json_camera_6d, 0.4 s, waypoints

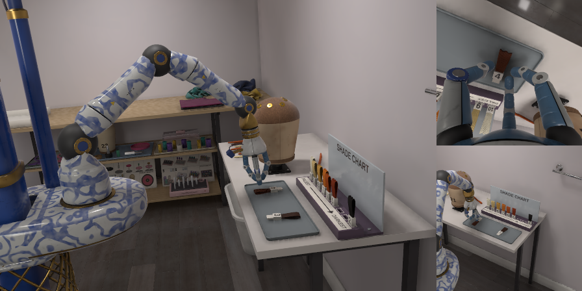R 141 110 1413, 20 95 25, 7 -27 96, 25, tips 0 -38 147, 10 6 147, -10 6 147. Camera 578, -8 -95 -29
{"arm": {"position": [0.141, 0.110, 1.413], "rotation": [-0.977, 0.176, 0.117, 0.066, -0.272, 0.960], "gripper": 0.025, "thumb": [0.000, -0.038, 0.147], "index": [0.010, 0.006, 0.147], "middle": [-0.010, 0.006, 0.147]}}

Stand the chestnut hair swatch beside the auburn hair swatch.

{"arm": {"position": [0.138, 0.123, 1.417], "rotation": [-0.988, 0.150, -0.037, -0.072, -0.238, 0.969], "gripper": 0.024, "thumb": [0.000, -0.038, 0.147], "index": [0.010, 0.006, 0.147], "middle": [-0.010, 0.006, 0.147]}}
